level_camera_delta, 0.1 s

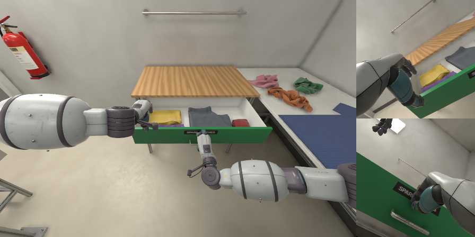R 125 583 490, -1 50 86, -2 -86 50, 0, tips 20 49 153, 30 63 154, 6 63 154. L -151 429 470, 0 93 37, -1 37 -93, 79, tips 21 -8 153, 30 -108 155, 5 -108 155. Base. Head 0 42. Camera 671, 0 67 74, 100 0 0

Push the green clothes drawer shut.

R500500514500500500500t501502499i500499500m500501500 L500500501500500500501t500500500i500500500m500500500 B500500500 E500499
